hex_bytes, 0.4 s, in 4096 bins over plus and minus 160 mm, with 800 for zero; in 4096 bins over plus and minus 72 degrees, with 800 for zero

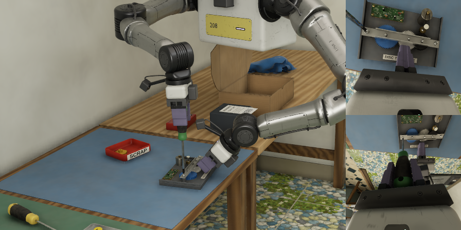R -1 507 1493, 4 100 -1, 21 0 98, 32. L 58 673 1548, -67 70 26, 36 0 93, 0. Base. Camera 707, -2 31 95, 100 5 0

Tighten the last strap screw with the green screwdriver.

80A8107FC7CA7FB2BAFFF800800800800800800FED800800800
